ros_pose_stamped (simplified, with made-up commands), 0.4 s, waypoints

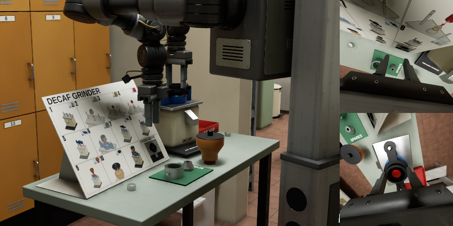R 523 -44 237, 0 0 -100, 98 17 0, 53. L 404 156 151, 0 0 -100, 42 -91 0, 39. Base. Camera -814 1095 510, 75 -62 -21, -64 -77 0
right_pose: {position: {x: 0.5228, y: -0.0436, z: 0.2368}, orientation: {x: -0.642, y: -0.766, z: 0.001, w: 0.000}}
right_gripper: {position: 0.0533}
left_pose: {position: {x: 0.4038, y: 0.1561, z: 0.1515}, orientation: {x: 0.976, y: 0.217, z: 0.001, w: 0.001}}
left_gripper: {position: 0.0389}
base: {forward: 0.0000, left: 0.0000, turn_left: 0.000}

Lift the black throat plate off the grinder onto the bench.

right_pose: {position: {x: 0.5209, y: -0.0454, z: 0.2762}, orientation: {x: -0.642, y: -0.767, z: 0.001, w: 0.000}}
right_gripper: {position: 0.0474}
left_pose: {position: {x: 0.4038, y: 0.1561, z: 0.1514}, orientation: {x: 0.976, y: 0.218, z: 0.001, w: 0.001}}
base: {forward: 0.0001, left: 0.0000, turn_left: 0.000}
